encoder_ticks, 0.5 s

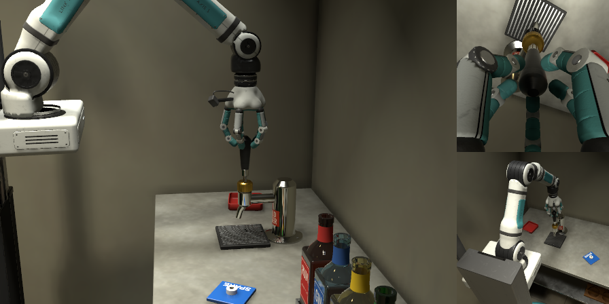R joints 4 28 104 0 49 -61, 589 -33 278, 0 0 -100, 55 84 0, 40, tips 0 -28 147, 27 -8 147, 16 23 146, -17 23 147, -26 -9 147. Torso joints 786. Camera 264 -1392 623, 19 95 -26, 98 -20 0
2090,2361,3227,2049,2601,1359,40,0,-28,147,27,-8,147,16,23,146,-17,23,147,-26,-9,147,786

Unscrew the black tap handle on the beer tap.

2091,2361,3228,2053,2600,2036,41,0,-28,147,27,-8,147,17,23,146,-17,23,147,-27,-9,146,786
